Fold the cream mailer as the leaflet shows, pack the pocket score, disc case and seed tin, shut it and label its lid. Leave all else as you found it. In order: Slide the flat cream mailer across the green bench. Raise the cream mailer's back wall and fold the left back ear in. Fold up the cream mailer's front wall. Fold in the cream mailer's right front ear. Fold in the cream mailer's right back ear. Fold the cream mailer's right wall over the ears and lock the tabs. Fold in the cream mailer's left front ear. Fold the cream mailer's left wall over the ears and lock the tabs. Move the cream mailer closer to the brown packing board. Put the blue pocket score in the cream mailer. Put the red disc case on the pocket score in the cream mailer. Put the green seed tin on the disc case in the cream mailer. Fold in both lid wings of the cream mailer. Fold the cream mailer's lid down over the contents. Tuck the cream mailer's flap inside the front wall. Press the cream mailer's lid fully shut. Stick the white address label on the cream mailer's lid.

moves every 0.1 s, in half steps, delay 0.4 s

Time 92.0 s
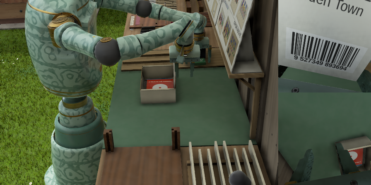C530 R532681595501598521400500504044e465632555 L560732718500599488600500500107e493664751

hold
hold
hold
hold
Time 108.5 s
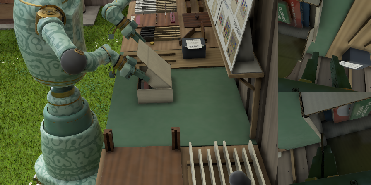C530 R497705636582558496506498600002e431649573 L492690701563578497503501600024e479637769

L504486416502500530540e504500419
L502504406500500530534e502516406
L502512402501500528500e496522401
L499514402501502528500
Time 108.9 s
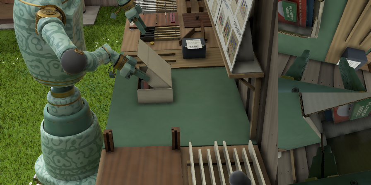C530 R497705636581558496506498600002e431649573 L493674698544590498504500600066e478624773

L498516409500502525500
L496518421500500522500
L483526450500500513500
R500500500501500498522 L472530481
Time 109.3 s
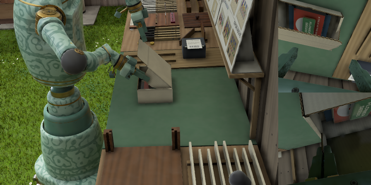C530 R497705636581558496506498600002e431649573 L494675677522597500504500600100e478626753

L480520496
R499498502 L491508500
hold
R496496500497498501500
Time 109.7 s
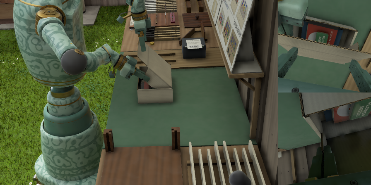C530 R497705636582558496506498600002e431649573 L491679663508600500504499600100e474630735

R476482503493488505500
R460470499485476510500
R465474477481470515500
R479482457481470515500 L496502500
